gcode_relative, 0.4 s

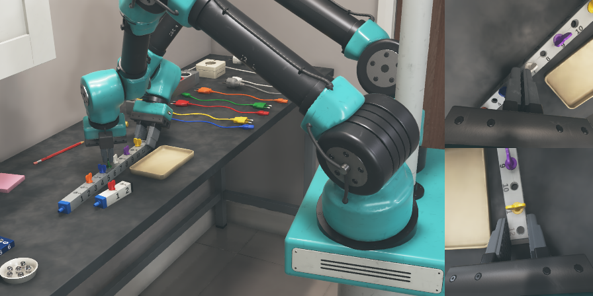R 638 -233 24, 5 63 -78, 100 -9 0, 25. L 659 -68 58, 15 -27 -95, -87 -49 0, 2. Camera -85 1251 714, 30 -87 -40, -95 -31 -3

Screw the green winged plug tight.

T1 G91 G1 X0.0 Y-0.1 Z0.0 A0.0 B0.0 C0.0 S0.0
T2 G91 G1 X-2.6 Y-0.7 Z-0.1 A0.1 B0.3 C-25.0 S0.0
